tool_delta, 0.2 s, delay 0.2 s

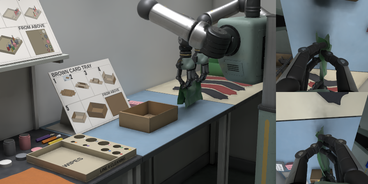R 325 516 2281, 0 100 0, 82 0 -57, 0, tips 0 -7 144, 23 -1 144, 0 10 147, -23 -1 144. L 233 516 2138, 0 100 -1, -82 0 57, 0, tips 0 6 144, 23 2 144, 0 -12 148, -23 0 144. Base. Camera 646, 0 25 97, 100 1 0

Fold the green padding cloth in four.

R502468499t500511494i500500501m500489496r500499499 L499533499500500500499t500489495i500500500m500511496r500502499 B500500500
